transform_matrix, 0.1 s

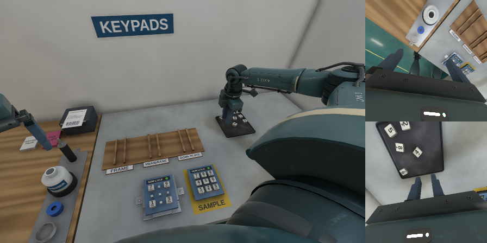R 399 -544 68, 0 0 -100, -91 42 0, 26. L 452 95 273, 0 0 -100, 0 -100 0, 110. Base. Head -39 42. Camera 95 -52 541, 58 -46 -67, -62 -78 0
right matrix: -0.417 -0.909 0.000 0.399 -0.909 0.417 0.001 -0.544 -0.001 0.000 -1.000 0.068; gripper: 0.026
left matrix: 1.000 0.000 0.000 0.452 0.000 -1.000 -0.001 0.095 0.000 0.001 -1.000 0.273; gripper: 0.110
base: 0.000 0.000 0.000
head: -0.674 0.734

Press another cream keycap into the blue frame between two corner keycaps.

right matrix: -0.607 -0.795 -0.002 0.407 -0.795 0.607 -0.009 -0.602 0.009 -0.004 -1.000 0.058
left matrix: 1.000 0.000 0.000 0.452 0.000 -1.000 0.000 0.095 0.000 0.000 -1.000 0.273
